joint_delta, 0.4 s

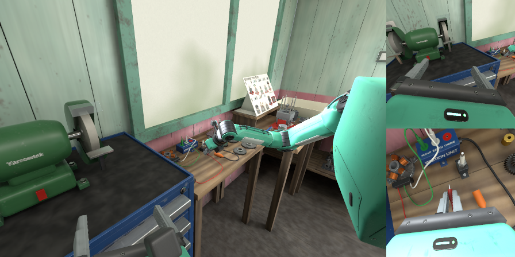R joints 30 37 -38 113 17 -94 -112, 614 -279 46, 53 -22 -82, -46 -89 -6, 11. L joints 12 7 38 134 69 -84 129, 512 347 283, 86 -51 -7, -50 -79 -34, 110. Torso joints 602. Base. Camera 320 482 539, 41 -82 -40, -89 -45 1

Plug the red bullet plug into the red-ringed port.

R509471591516555443590489 B500500500
